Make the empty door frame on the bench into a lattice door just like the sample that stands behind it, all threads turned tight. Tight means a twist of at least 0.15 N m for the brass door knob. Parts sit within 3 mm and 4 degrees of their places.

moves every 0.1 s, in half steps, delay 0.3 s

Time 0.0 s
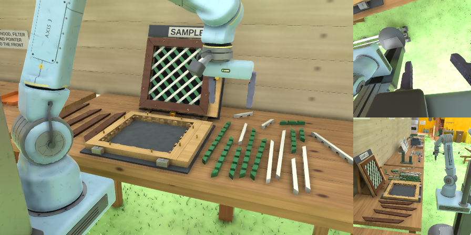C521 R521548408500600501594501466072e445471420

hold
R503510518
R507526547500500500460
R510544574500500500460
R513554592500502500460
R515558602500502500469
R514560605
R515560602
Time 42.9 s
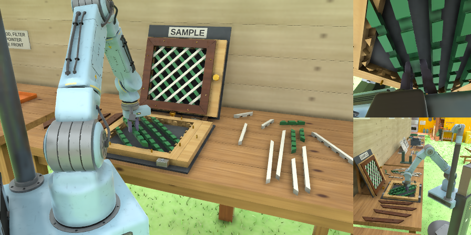C521 R454615512500600501590500543015e440497467

R497508499
R498508501
R498512501
R500514500
R500514500
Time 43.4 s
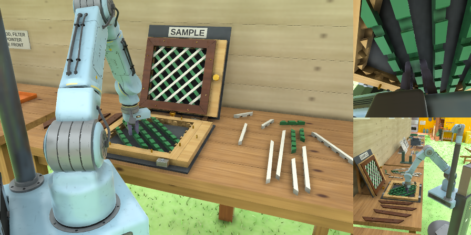C521 R454618512500600501590499543015e441499469

hold
hold
hold
R500502500501500502510
R500502500501500502508
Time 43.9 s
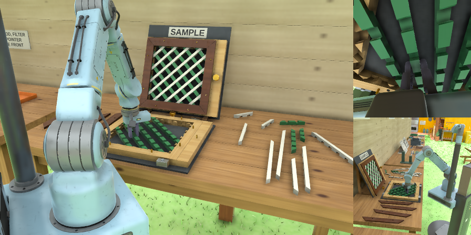C521 R454621512500600501590499543015e441501470

hold
hold
R497498499
R497496499
R497486499
R499472498
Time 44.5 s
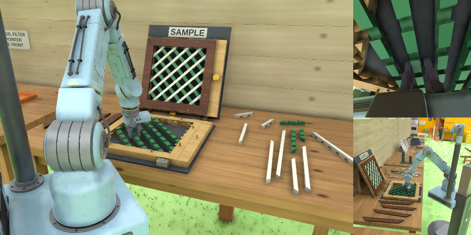C521 R454621512500600501590500543023e442501470

R508462494
R524456490499504498500
R552464478499508498495
R585482464500514500500e543482479
R610496453498518501500e561488485
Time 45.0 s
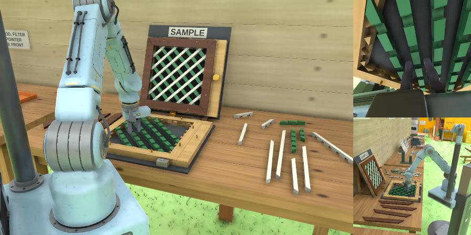C521 R456613511500600501591499542023e442496465

R615500449498518501500e570492485
R615500449500518500500e571494483
R615500449500518500500e568498482
R614500451500518500500
R615500449500518500500
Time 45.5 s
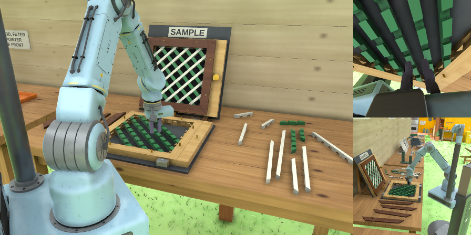C521 R480611500500600501595500530018e454492461

R615500449500518500500
R611500450499518498500
R613500450499518498500
R613500450500516500500
R617500448500518500500e564520482
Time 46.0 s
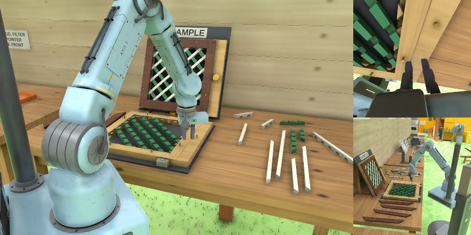C521 R511611486500600501599500513018e473493456

R615500449500518500500
R610500453500518500500
R615500449500518500500
R615500449499518498500
R613500450499518498500
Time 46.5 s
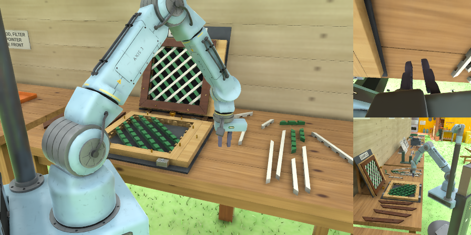C521 R541611473500600501600500497018e491498450

R611500450500518500500
R615500449500518500500
R610504451500518500500e561556480
R600508455500516500500
R575518466500512500500
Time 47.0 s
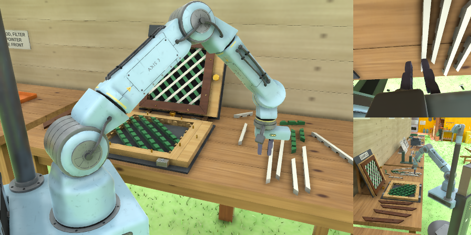C521 R575611457500600500598500478018e512510442

R542526480
R515526494499502498500
R504516500
hold
hold
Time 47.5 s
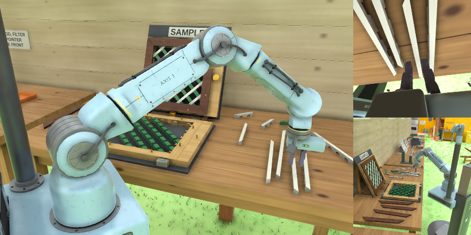C521 R592616450500600500595500470018e523523439

R498502501
hold
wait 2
R500514500
R497530499
R497534499
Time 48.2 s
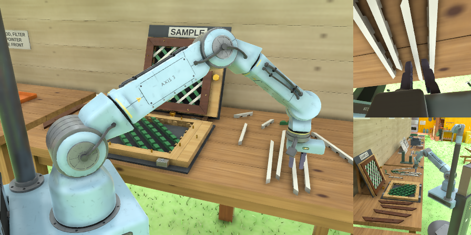C521 R592617450500600500595500469018e523523439

R500530500
R502522499
R504514498500502500482
hold
hold
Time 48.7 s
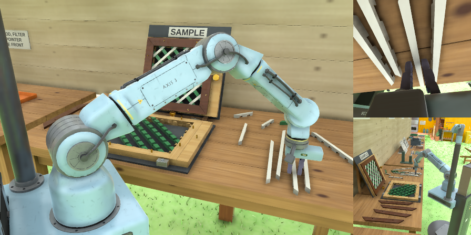C521 R592623450500600500595500469018e525526439

hold
hold
hold
R500494500
R497464503
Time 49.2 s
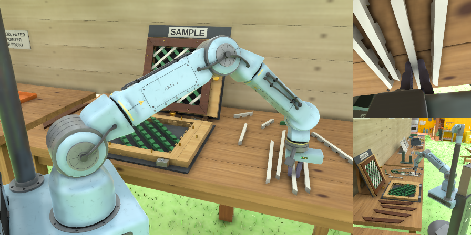C521 R592625450500600500595500469011e526528439

R487434510500502500500
R455432532500506500500
R422448557501512502500e434438539
R404472571500516500500e426448551
R399490574500518500500e427460553
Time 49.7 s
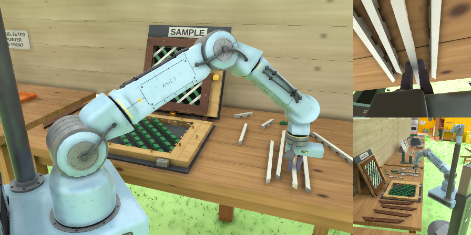C521 R590615451500600500594500467011e520519440

R396500572501518502500
R395500575499518503500
R395500575498518501500
R398500576500518500500
R397500574500516500500
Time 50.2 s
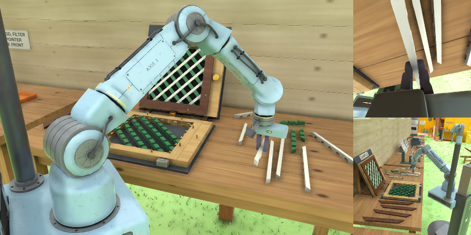C521 R567610468500600501589500455011e504509451

R397500574500516500500e418492543
R397500574500518500500e418496542
R397500574501518502500e421498538
R397500574501518502500
R397502574500518500500
